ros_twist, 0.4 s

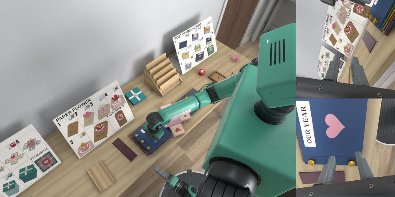R 428 -68 905, 4 0 -100, -99 15 -4, 40. L 317 86 919, 99 -16 -3, -5 -15 -99, 23. Base. Camera 192 444 2068, 27 -52 -81, -88 -48 1

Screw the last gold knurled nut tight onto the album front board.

right_twist: {linear: {x: 0.001, y: -0.206, z: 0.072}, angular: {x: 0.01, y: -0.17, z: 0.00}}
right_gripper: {position: 0.040}
left_twist: {linear: {x: 0.000, y: -0.002, z: 0.000}, angular: {x: 0.00, y: 0.00, z: 0.00}}
left_gripper: {position: 0.023}
cmd_vel: {linear: {x: 0.000, y: 0.000}, angular: {z: 0.000}}
